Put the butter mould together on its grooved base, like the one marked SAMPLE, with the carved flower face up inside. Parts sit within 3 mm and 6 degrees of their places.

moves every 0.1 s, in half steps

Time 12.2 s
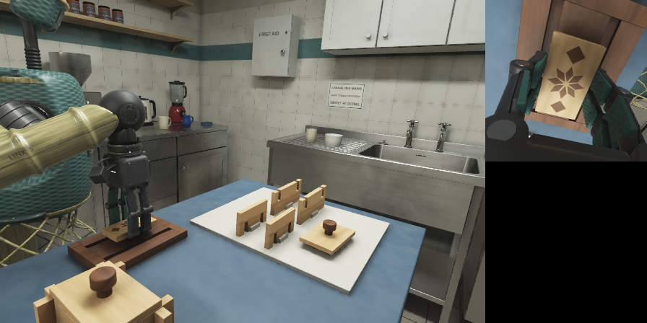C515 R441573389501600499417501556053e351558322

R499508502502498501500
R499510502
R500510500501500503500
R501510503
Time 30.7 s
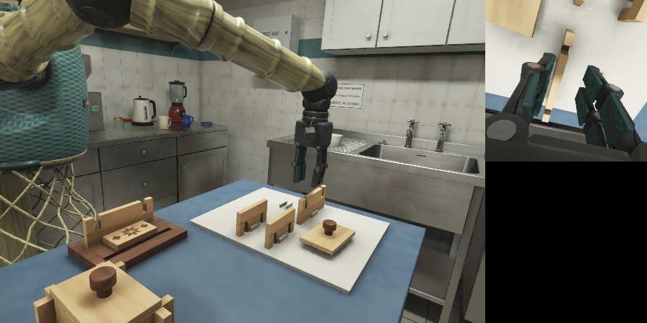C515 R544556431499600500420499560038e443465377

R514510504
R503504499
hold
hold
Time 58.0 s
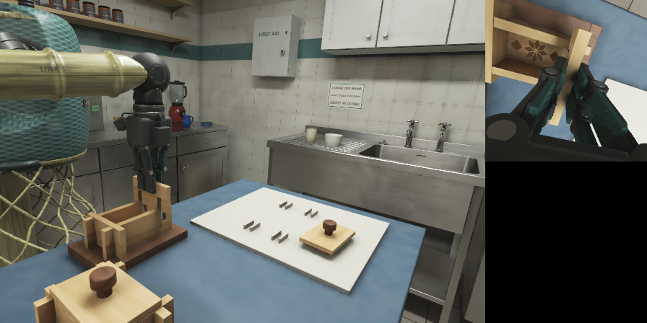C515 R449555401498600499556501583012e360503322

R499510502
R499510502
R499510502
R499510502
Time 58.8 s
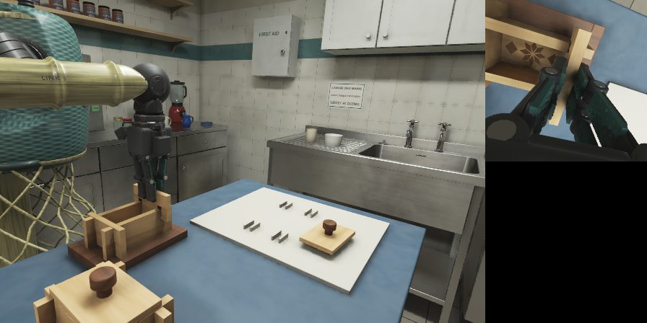C515 R449560401498600499556501583012e360503322

R499510502
R499510502
R499510502
R499510502
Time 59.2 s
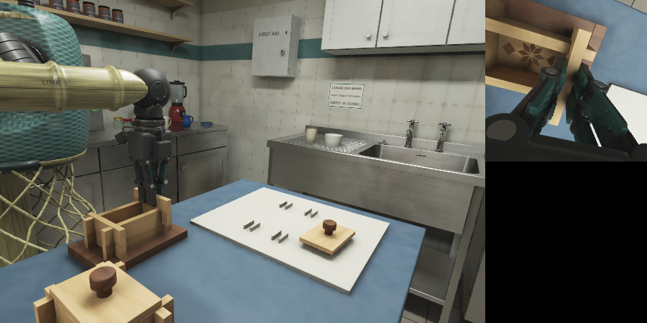C515 R449562401498600500556501583012e360503322

R499510502
R499510502
R499510502
R500510500
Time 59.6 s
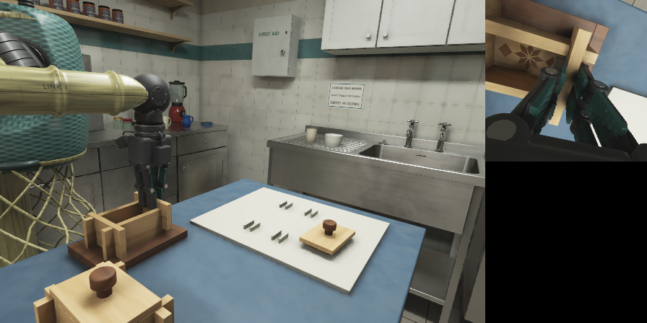C515 R449565401498600499556501583012e360503322

R500510500
R499510502
R499510502
R499510502
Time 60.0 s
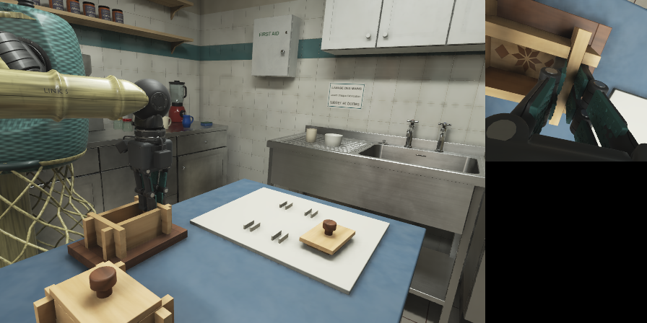C515 R449567401498600500556501583012e360503322

R499510502
R499510502
R500510500500500500500
hold
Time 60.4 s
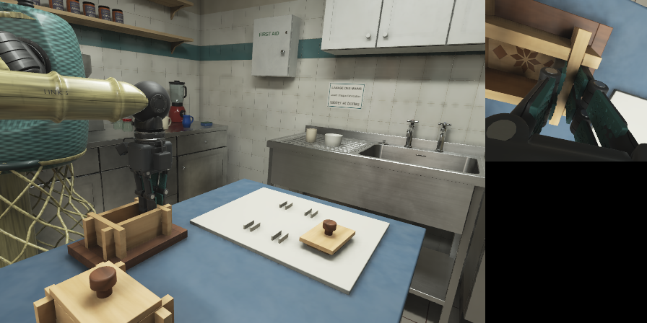C515 R449568401499600499556501583012e360502322

R500500500
hold
hold
hold
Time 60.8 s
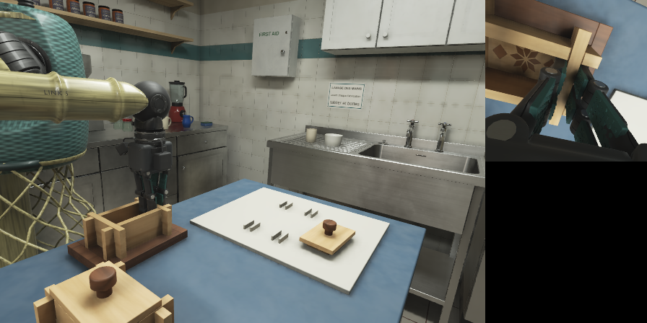C515 R449568401499600499556501583012e360503322

hold
hold
R497500501500500500514
hold
hold
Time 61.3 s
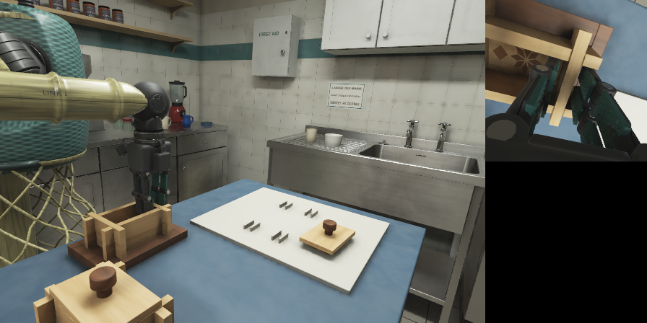C515 R449568401499600499556501583026e360503322

hold
hold
hold
R500476500
R506454501
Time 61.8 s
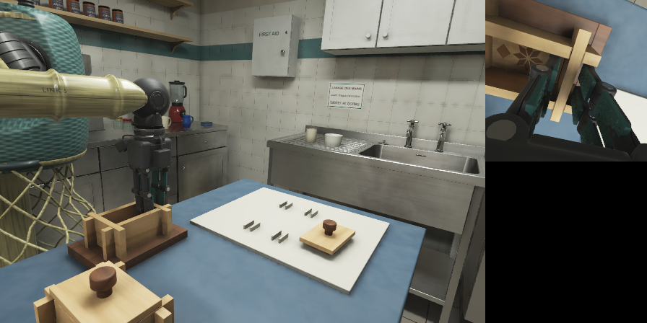C515 R449565401499600499556501583026e360503322

R538452503500502500500
R571464502500502500511
R593482500499502502500
R603494498500504500519
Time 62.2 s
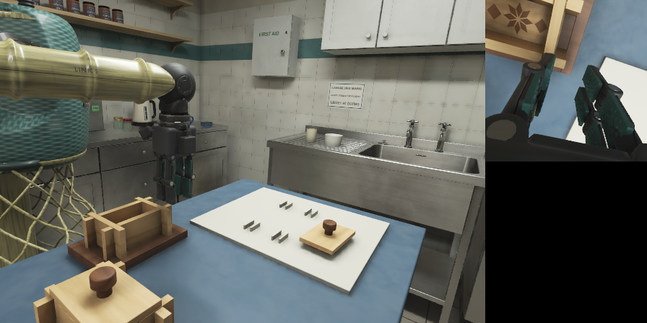C515 R465559401498600499557502582041e371495324

R603500498
R602500500501504498509
R604500501499504497500
R604502501499504497500
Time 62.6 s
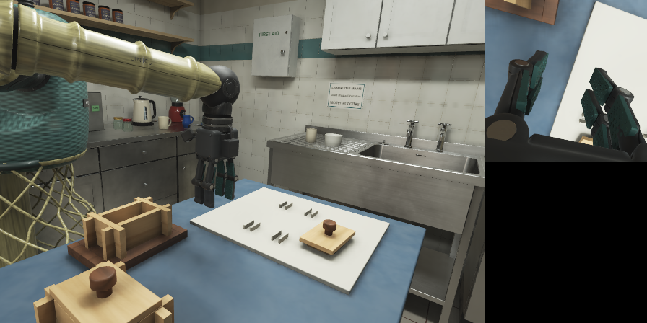C515 R488559400498600499560502580054e390483331

R602502500499504497500
R603500498499504497500e576466545
R605500499501504498500e577474550
R604502501501504498500e575474554
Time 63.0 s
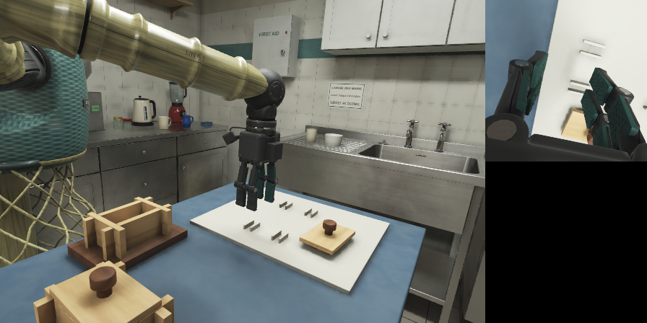C515 R510560400498600500562501578054e408474341

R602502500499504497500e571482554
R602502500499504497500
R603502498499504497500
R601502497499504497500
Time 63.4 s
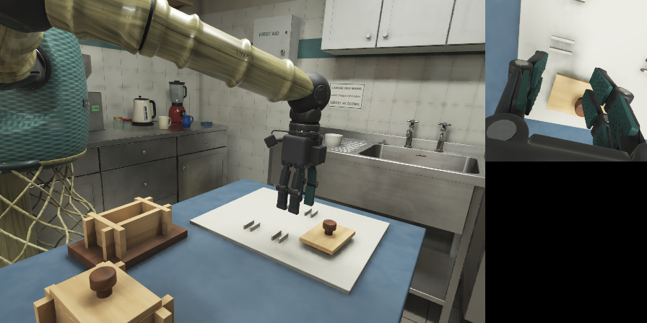C515 R533560399498600500565502576054e424471355

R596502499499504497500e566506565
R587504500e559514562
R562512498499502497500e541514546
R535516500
